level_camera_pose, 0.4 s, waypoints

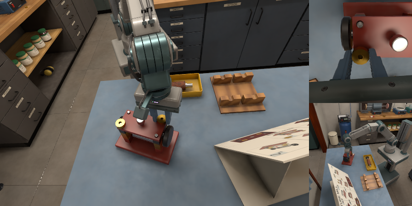R -30 414 273, -1 100 -1, -96 0 29, 29. Camera 548, -10 77 63, 99 12 0
R493603318499600499404500529029

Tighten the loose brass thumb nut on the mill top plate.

R492603318499600499465501594020
